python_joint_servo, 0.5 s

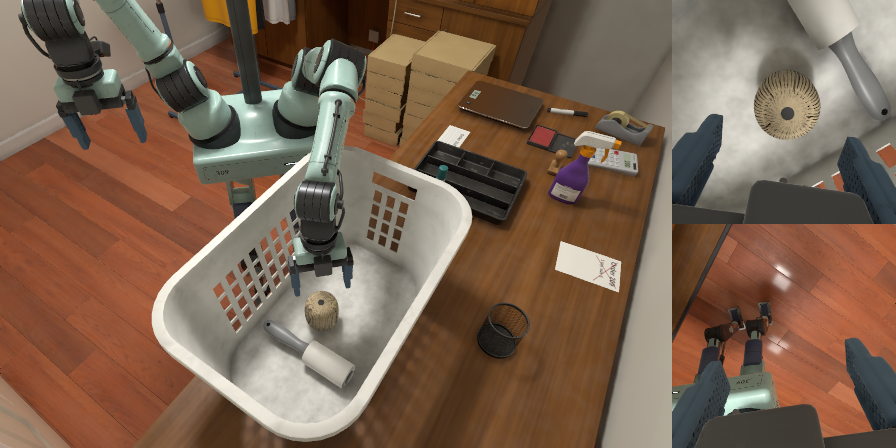R joints -4 -6 1 99 -20 85 6, 298 -266 383, 0 0 -100, 0 -100 0, 94. L joints -10 52 4 64 -28 62 23, 547 87 141, 8 0 -100, -1 -100 0, 94. Torso joints 334. Camera 1023 20 865, -65 13 -75, 20 98 0
right.servo_j([-0.072, -0.109, 0.021, 1.724, -0.354, 1.481, 0.103])
right.gripper.move(0.094)
left.servo_j([-0.180, 0.903, 0.065, 1.115, -0.483, 1.081, 0.398])
left.gripper.move(0.094)
torso.move(0.334)

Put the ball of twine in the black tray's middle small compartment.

left.servo_j([-0.173, 0.963, 0.059, 1.092, -0.490, 1.043, 0.392])
